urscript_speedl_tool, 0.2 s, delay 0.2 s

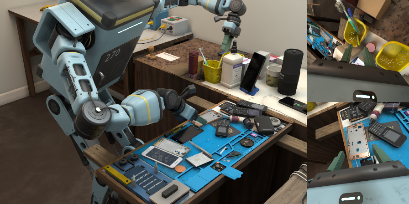R 170 739 1253, 61 64 46, 59 1 -81, 84. L 349 610 1688, -29 86 -41, 50 50 71, 33. Base. Camera 1535, 0 47 88, 100 0 0

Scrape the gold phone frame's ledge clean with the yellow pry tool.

speedl(in_tool([-0.018, 0.001, 0.016, 0.00, 0.00, 0.00]), a=5) # right
rq_move(154) # right
speedl(in_tool([-0.003, 0.002, 0.064, 0.05, 0.02, 0.01]), a=5) # left
rq_move(178) # left
set_base([0.000, 0.000, 0.00])
